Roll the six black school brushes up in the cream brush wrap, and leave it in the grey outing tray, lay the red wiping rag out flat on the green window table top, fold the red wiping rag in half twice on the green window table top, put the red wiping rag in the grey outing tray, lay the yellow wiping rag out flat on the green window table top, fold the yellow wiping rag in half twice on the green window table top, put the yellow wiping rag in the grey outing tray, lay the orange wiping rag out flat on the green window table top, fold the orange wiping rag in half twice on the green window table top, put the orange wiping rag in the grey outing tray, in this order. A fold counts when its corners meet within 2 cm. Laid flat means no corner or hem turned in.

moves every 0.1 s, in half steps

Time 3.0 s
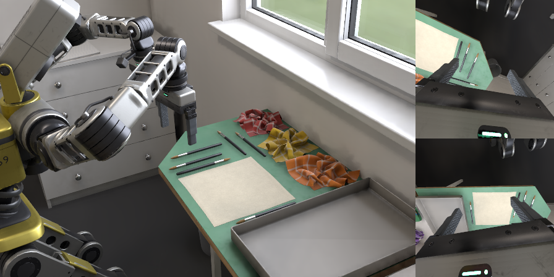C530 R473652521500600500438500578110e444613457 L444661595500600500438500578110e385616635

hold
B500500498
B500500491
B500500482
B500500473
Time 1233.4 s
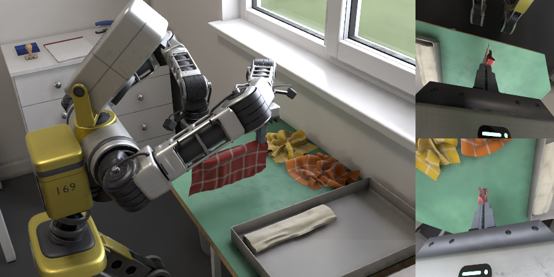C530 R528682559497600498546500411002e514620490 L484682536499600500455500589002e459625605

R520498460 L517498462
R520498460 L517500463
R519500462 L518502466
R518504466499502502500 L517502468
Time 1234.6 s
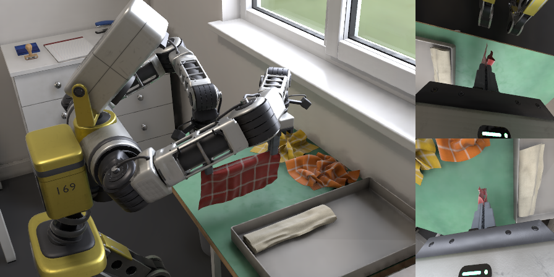C530 R534683545496600498545500411002e518620477 L490682523500600500456500590002e466625591

hold
hold
hold
hold
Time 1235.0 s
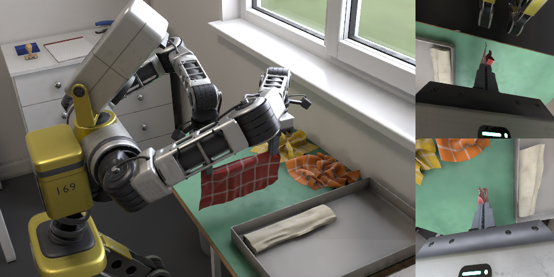C530 R534683545496600498545500411002e518620477 L490682523500600500456500590002e466625591

hold
hold
hold
hold
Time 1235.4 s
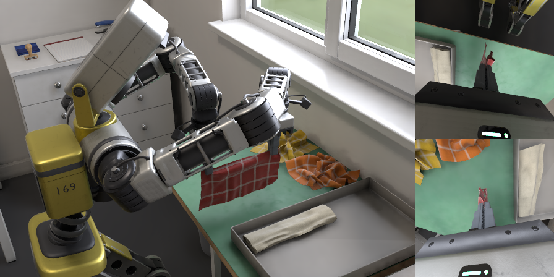C530 R534683545496600498545500411002e518620477 L490682523500600500456500590002e466625591

hold
hold
hold
hold
hold
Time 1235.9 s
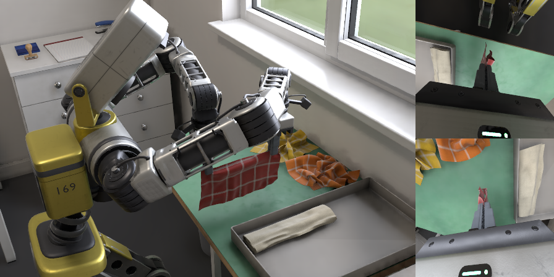C530 R534683545496600498545500411002e518620477 L490682523500600500456500590002e466625591

hold
hold
hold
hold
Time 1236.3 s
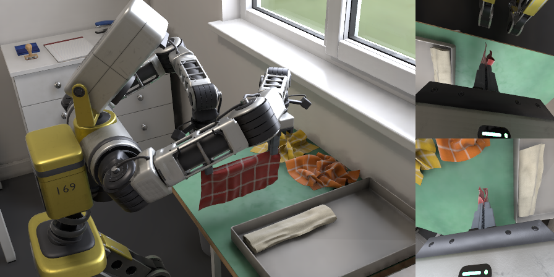C530 R534683545496600498545500411002e518620477 L490682523500600500456500590002e466625591

hold
R496500507 L497500509
R492500516 L492500516e490492516
R490500524501500498500 L488500523
R487502527 L487500525
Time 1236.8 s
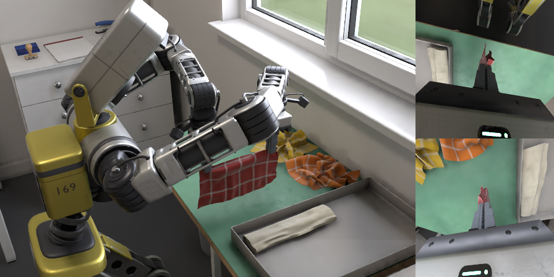C530 R533683548496600498545500411002e517620480 L488682526500600500456500590002e465624594

R486502529503500499500 L486502529
R485502533503500497500 L485502533
R483500537 L483502537
R481500538501500496500 L481502538
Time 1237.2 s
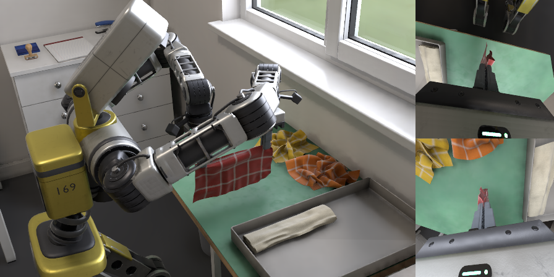C530 R530683555498600500545501411002e516620485 L485683533500600500456500590002e461625601

R480502540501500496500 L480502540
R479502542501500496500 L479502542
R479502543503500497500 L479502543
R478502545503500497500e483494538 L479502543
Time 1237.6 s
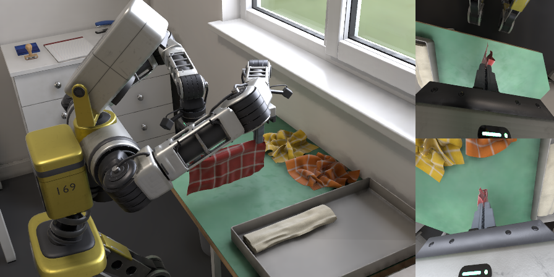C530 R525683564500600501545500411002e514621492 L481683542500600500456500590002e456625610

R478502545501500496500e481496538 L479502543
R479502543502500494500 L476502545
R479502543 L477502543
R479502543503500497500 L479502542
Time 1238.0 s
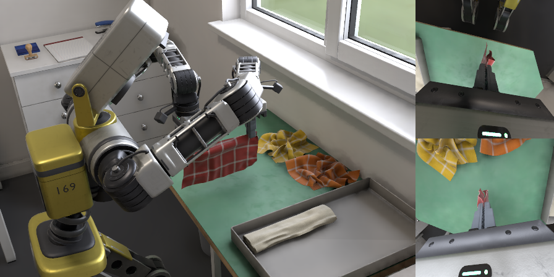C530 R520684573503600502545500411002e510621501 L476683551500600500456500590002e449627618

R479502542503500497500 L479502542
R481502538501500496500 L480502540
R481502536501500496500 L483500537
R484502535501500496500 L485500533
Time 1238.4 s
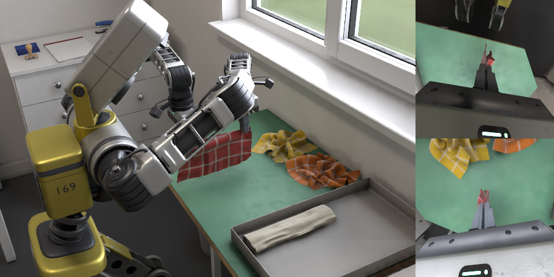C530 R516684581506600503545500411002e506622508 L472684560500600500456500590002e442629625

R485500531503500497500 L485500531e467500523
R487500527 L487502527
R488500523 L488502523
R492502518501500498500 L489502520
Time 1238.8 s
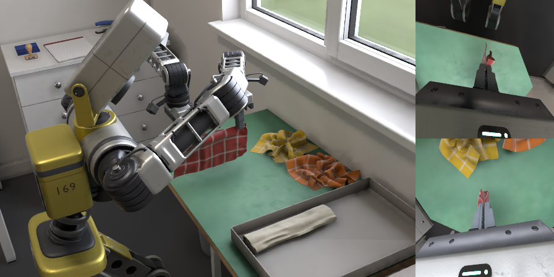C530 R513684587507600504545501411002e503624513 L469684565500600500456500590002e435629629

R497506509 L495506509
R501512498 L501512498
R506518489 L506516489
R508518484 L508518484
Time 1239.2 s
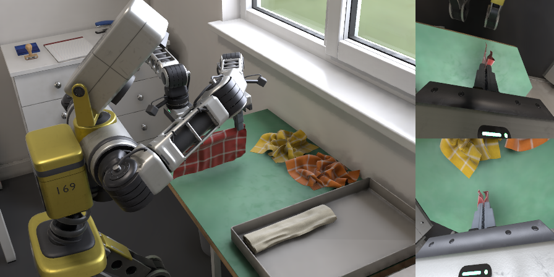C530 R513687588508600504545500411002e503624514 L469686566499600500456500590002e435630630

R512518479502500501500 L512518479502500501500
R513518475504500501500 L513518473504500501500
R515520469505500504500 L514518471506500502500
R515518469507500504500 L515518469508500503500
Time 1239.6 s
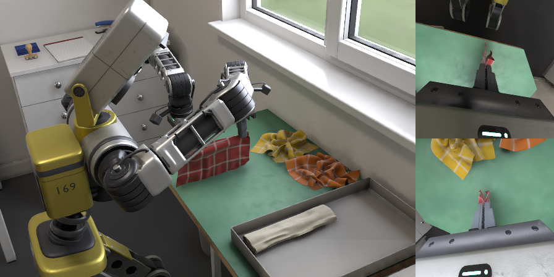C530 R516691582507600507545503411002e508624508 L471690561498600503455497589002e443631625

R517518468509500505500 L515520467508500503500
R517520468509500505500 L516522465509500505500
R515522467511500506500 L515522467509500505500
R515524467511500506500 L515522469511500506500
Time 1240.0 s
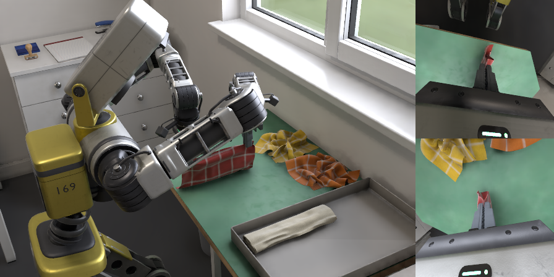C530 R519695576503599514545511411002e514625498 L475695554495599509456489589002e453631616

R515526469513500506500 L515524469513500506500
R516526472513500506500 L515526469513500506500
R516526472513500506500 L514526471513500505500
R514526471513500506500 L513524473513500505500
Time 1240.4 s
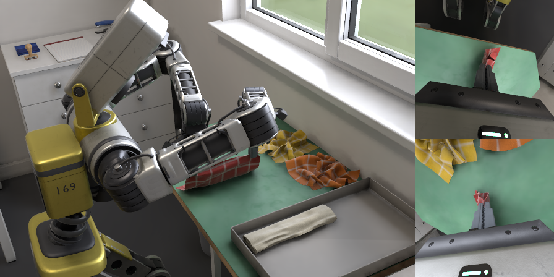C530 R522701569498597523544521413002e519629487 L478700547490598519456479587002e462633605

R513526473513500506500 L513524473513502506500
R513524475513500506500e512514458 L513526475513500506500e526506448
R512526477513500506500 L510528476511500506500
R512526477513500505500 L510528476511500506500
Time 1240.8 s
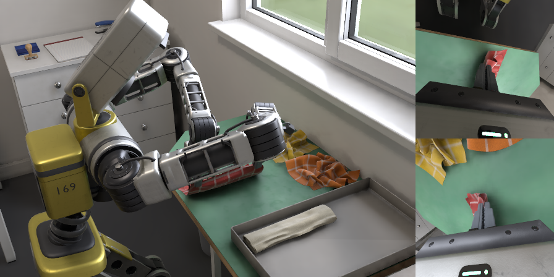C530 R525706564494595532543531415002e522632478 L481706542486595528458469585002e468635593

R512530477511500504500 L510528476511500506500
R510528476509502505500 L510528476509500503500
R512526479509502505500 L512526479509500503500
R511526480509500503500 L511524480507500504500
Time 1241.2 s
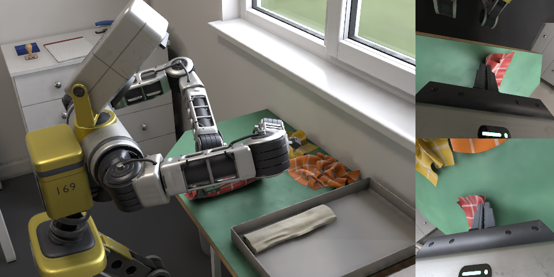C530 R527712559491592539541539417002e524638470 L483712537483592535459461582002e472639583

R510522482 L508522482505502504500
R508518484504500501500 L507518486504500501500
R506510487 L505512487
R505506491501500503500 L504506489502500501500
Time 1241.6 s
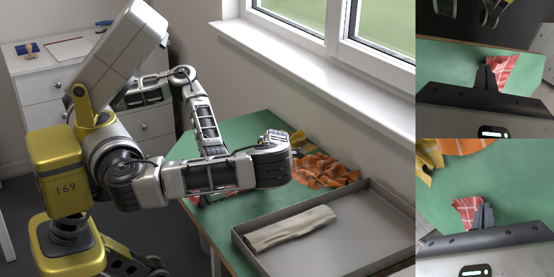C530 R529716555489590542541542419002e524641466 L485715534481591537459458581002e474642578

R501502496
hold
R500500500
hold
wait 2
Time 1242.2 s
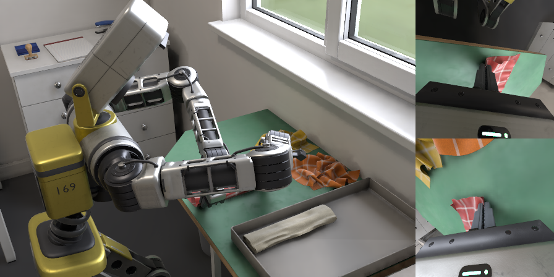C530 R529716555489590542541543419002e524641465 L485716533481590538460457581002e474642577

R498498506500500500516 L498498506500500500516
R497496509500500500531 L497496509500500500531
R494492513 L495494513
R495496509500500500507 L494494513500500500506
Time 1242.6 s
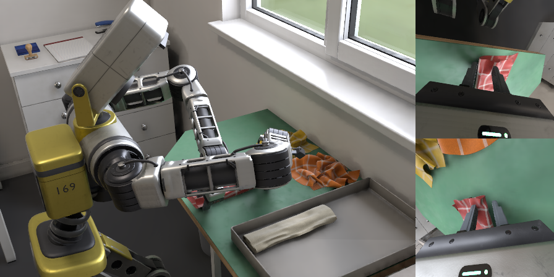C530 R529715556489590542540543419033e524641467 L484715535481591538460458581033e474642579

R494496511 L494494511
R497496509 L496496507
R498498506 L499498504
L500498500
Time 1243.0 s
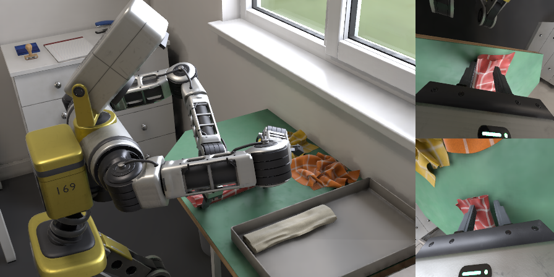C530 R528714558489590542541543419040e524641468 L483714536481591538460458581040e473641580

R502498494496498501500 L502496494498500499500
R506494489492498504500 L506494489496500499500
R506492487492496506500 L506494487496500499500
R506492487492496506500 L506494487496500499500
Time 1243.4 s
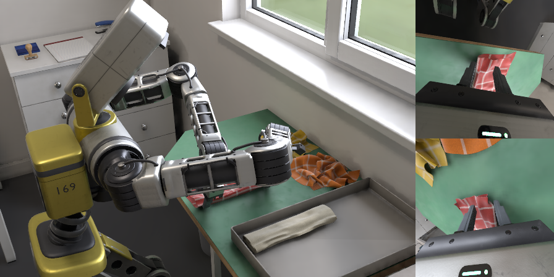C530 R529713557486591538541540418040e524640468 L484713534482591536459459582040e473641580

R505492487492496506500 L506492487495500496500
R506492487492496506500 L506492487495500496500
R506494487492496506500 L506492487496500499500
R506494487492496506500 L506492487496500499500
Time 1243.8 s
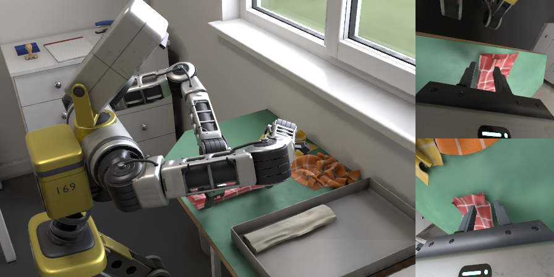C530 R530712554481593532542537417040e524640469 L486711532483593533459463583040e473640579

R505492487492496506500 L506492489496500499500
R506490489492498506500 L506492489495500496500
R504488495491498501500 L503490492493500496500
R499484502489500496497 L500484500489500494497
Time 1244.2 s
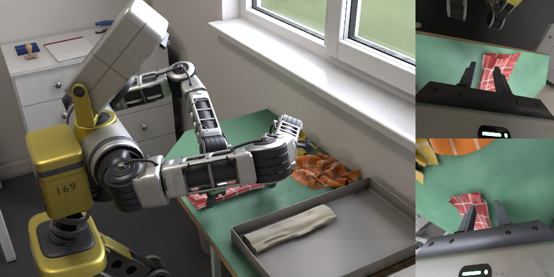C530 R531710552478594526543533416040e524640471 L487709530485594530458467585040e473639580

R494480511487500494500 L497482508487500494500
R492478518487500494496 L494480513487500494497
R490482524487500494500 L490482518487500495500e485482544
R485486531487500494500 L488484523489500496500
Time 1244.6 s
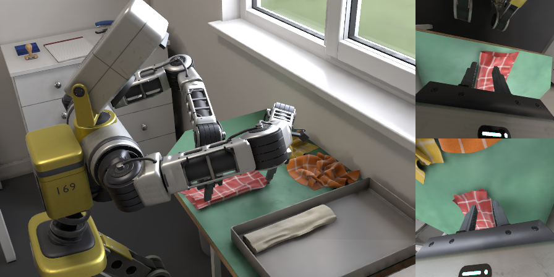C530 R530706555482597517544523413035e523635478 L485705532490597521457477587036e471636588

R484488535489500494500 L486486529489500494500
R484492535489500494500 L483490530487500494497
R483492537487500494500 L484492528487500495500
R484494535487500494496 L486494529489500496500
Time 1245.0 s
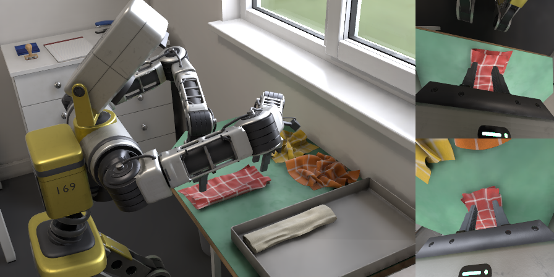C530 R526704563486599508545514412035e520633489 L482703538494599512456487589033e466635600

R485496533487500494500 L487496527489500494500
R488498530489500494495 L488498523487500494500
R490498524489500494500 L489498520487500494500
R492498518489500496500 L492498516489500496497
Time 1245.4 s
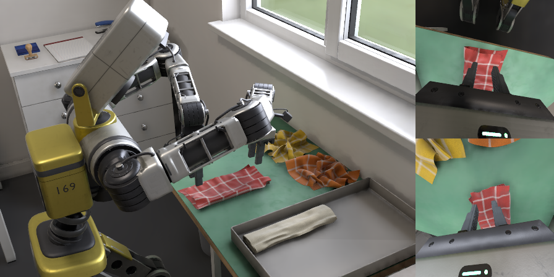C530 R523703569491600500545504411030e515632500 L480702543499600503456497590033e460636610

R494498511492500497500 L495500509494500498500
L499500504
hold
hold
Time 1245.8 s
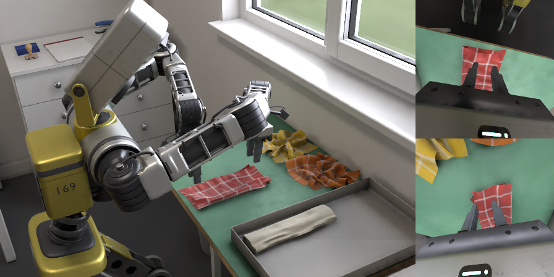C530 R522703570492600496545500411030e514633503 L479702544500600500456500590030e458636612

hold
hold
R496504507501500498494 L499504504500500500497
R491508514501500496488 L496506507500500500493
R487512519502500494500 L494508511
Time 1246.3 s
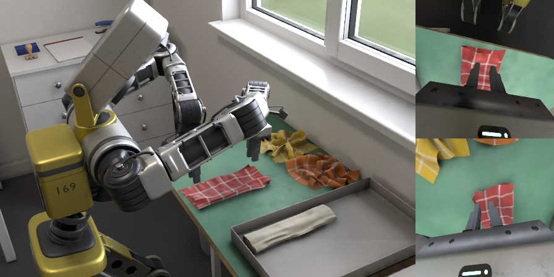C530 R522703571493600497545500411018e513633504 L479703545500600500456500590023e457636613

R486514523502500494494 L494510511500500500496
R485520525501500496500 L492514512
R486524523503500497496 L491516514500500500496
R489526520503500497500 L493518514
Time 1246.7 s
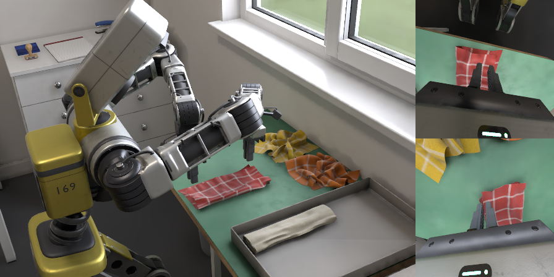C530 R519707576496600498545500411007e511635508 L477705548500600500456500590015e456638615

R490526516502500494493 L494518513500500500497
R494524513502500494500 L494520511
R496522507503500497500 L494520511500500500497
R500520506 L495522509
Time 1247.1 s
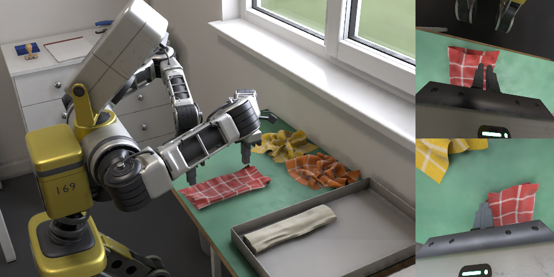C530 R517712579500600500545500411000e510637510 L476710550500600500456500590007e454640618

R502520507 L496520507
R503520510 L496518505
R503518510 L499518504500500500493
R502514507 L499516504
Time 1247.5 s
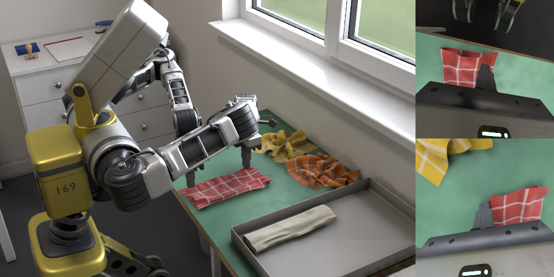C530 R517717581499600500545501411000e510640512 L475714551500600500456500590000e454643618

R502512505 L499512502
R501510503 L500512500
R501508503 L500514500
L500514500
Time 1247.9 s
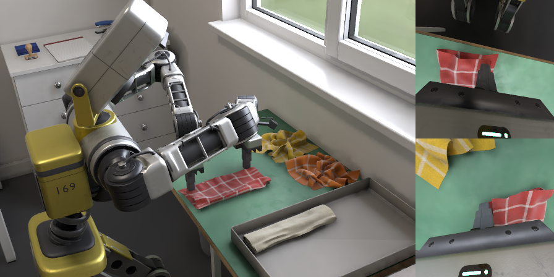C530 R518718581500600501545501411000e509642513 L475717552500600500456500590000e454644619

L500510500
hold
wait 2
L498502499
L494502498
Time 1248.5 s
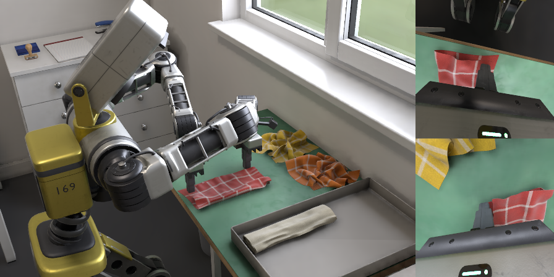C530 R518718581500600500545501411000e509642513 L475718552500600500456500590000e454645618

L492502497
L492502497
L492502499e501494498
L492502499
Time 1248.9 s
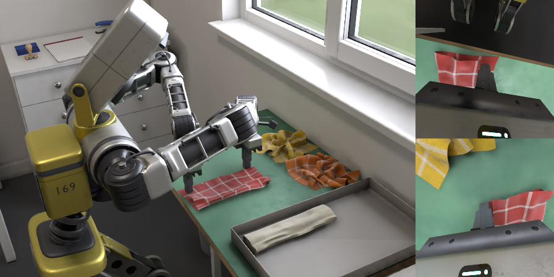C530 R518718581500600500545501411000e509642513 L473718551500600500456500590000e454645618

L492502497
L492502497
L492502497
L494502498
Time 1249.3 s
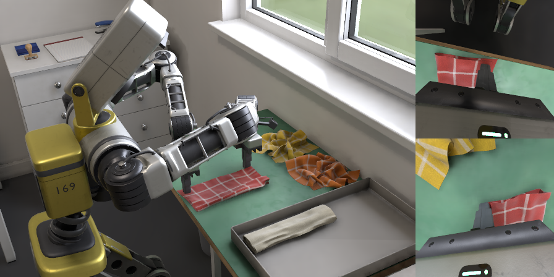C530 R518718581500600500545501411000e509642513 L472718551500600500456500590000e455644618

L496502499
hold
L498500499
L498496499
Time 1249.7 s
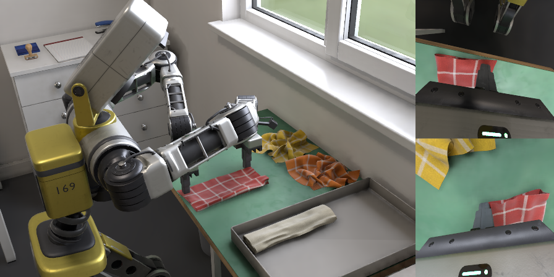C530 R518718581500600500545501411000e509642513 L471718550500600500456500590000e455644618

L500490500
L507484498
L512480496
L517478493
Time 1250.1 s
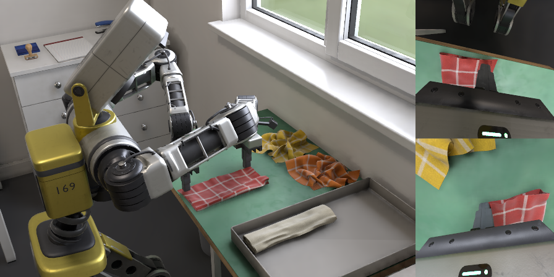C530 R518718581500600500545501411000e509642513 L472715550500600500456500590000e455643618

L519476494
L517478493
L515482494
hold
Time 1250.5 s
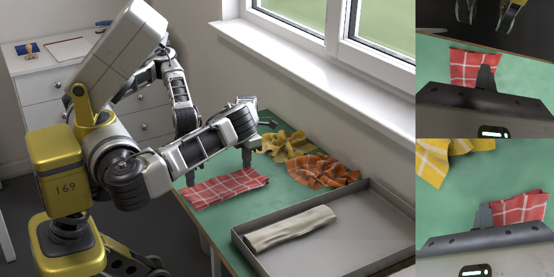C530 R518718581500600500545501411000e509642513 L475710548500600500456500590000e456640616

L502496501
hold
L502500501
L502500501500502500510
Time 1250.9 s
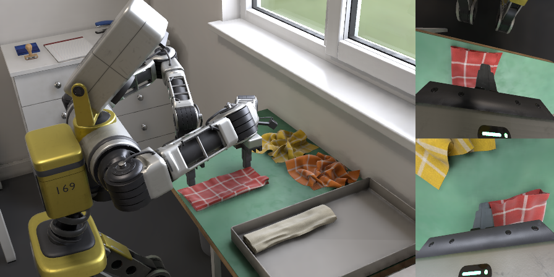C530 R518718581500600500545501411000e509642513 L476709548500600500456500590000e456640616

R500502500 L499500504498510499507
R500496500 L497498508499520497500
R499488502500504500500 L497496509499526497504
R499482502500510500510 L495494509501526498506
